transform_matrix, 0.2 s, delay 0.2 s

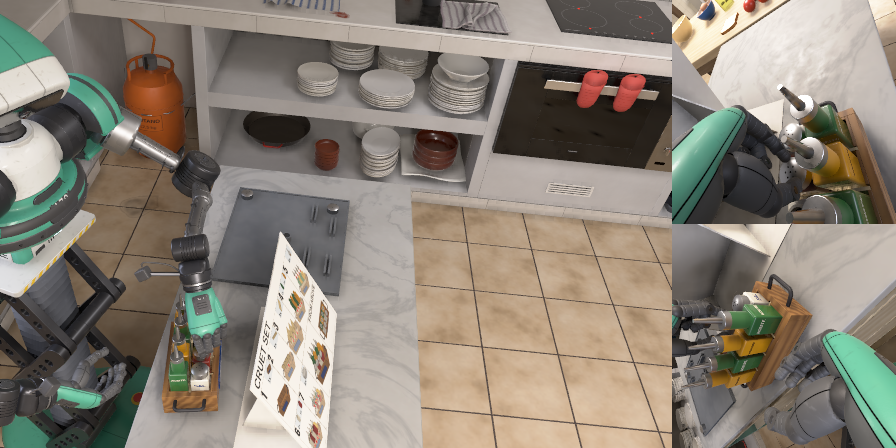R 321 -194 140, -2 100 -7, 68 -4 -73, 30, tips 15 24 125, 21 70 125, 4 69 125, -12 70 122, -28 72 109. L 461 -81 121, -1 2 -100, -66 76 2, 9, tips 16 -30 124, 15 -65 125, 6 -43 74, -10 -40 66, -21 -39 60. Base. Camera 917 -818 1232, -19 73 -66, 94 32 9
right matrix: 0.735 0.678 -0.018 0.321 0.064 -0.042 0.997 -0.194 0.675 -0.734 -0.074 0.140; gripper: 0.030; thumb: 0.015 0.024 0.125; index: 0.021 0.070 0.125; middle: 0.004 0.069 0.125; ring: -0.012 0.070 0.122; little: -0.028 0.072 0.109
left matrix: -0.755 -0.655 -0.007 0.461 -0.655 0.755 0.016 -0.081 -0.006 0.017 -1.000 0.121; gripper: 0.009; thumb: 0.016 -0.030 0.124; index: 0.015 -0.065 0.125; middle: 0.006 -0.043 0.074; ring: -0.010 -0.040 0.066; little: -0.021 -0.039 0.060
base: 0.000 0.000 0.000

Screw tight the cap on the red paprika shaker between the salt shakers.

right matrix: 0.737 0.676 -0.019 0.323 0.063 -0.042 0.997 -0.194 0.673 -0.736 -0.073 0.139; thumb: 0.015 0.024 0.124; little: -0.028 0.071 0.109
left matrix: -0.999 0.040 -0.001 0.463 0.040 0.999 0.009 -0.080 0.002 0.009 -1.000 0.122; gripper: 0.016; thumb: 0.014 -0.024 0.125; index: 0.015 -0.068 0.125; middle: 0.006 -0.043 0.075
